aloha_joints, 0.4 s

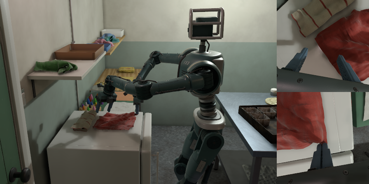R joints 87 41 -116 105 80 -63 65, 421 -180 30, 0 1 -100, 2 -100 -1, 1. L joints 81 15 -87 67 70 -72 4, 614 47 133, 31 -9 -95, -74 -65 -18, 72. Torso joints 470. Base. Camera 291 1581 773, 6 -95 -32, -100 -7 0
[1.414, 0.262, -1.519, 1.173, 1.228, -1.261, 0.072, 0.66, 1.523, 0.716, -2.028, 1.826, 1.400, -1.100, 1.137, 0.01, 0.470, 0.000, 0.000, 0.000]

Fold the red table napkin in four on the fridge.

[1.460, 0.280, -1.463, 1.333, 1.303, -1.500, 0.451, 0.80, 1.523, 0.716, -2.028, 1.826, 1.400, -1.100, 1.138, 0.00, 0.469, 0.000, 0.000, 0.000]
